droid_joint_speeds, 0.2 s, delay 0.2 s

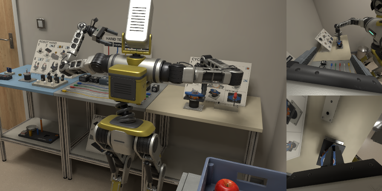R joints 82 68 -79 111 -93 95 98, 406 -317 113, 1 -3 -100, -83 -57 0, 9. L joints 33 67 18 104 -40 91 -60, 340 291 404, 19 -94 -28, -90 -6 -43, 110. Torso joints 361. Base. Camera -1311 -551 704, 88 33 -35, 36 -93 3

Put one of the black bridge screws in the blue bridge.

[0.06, -0.02, -0.07, -0.05, 0.05, 0.01, 2.01, 1.00, 0.00, 0.00, 0.00, 0.00, 0.00, 0.00, 0.00, 0.00, 0.000, 0.000, 0.000, 0.00]
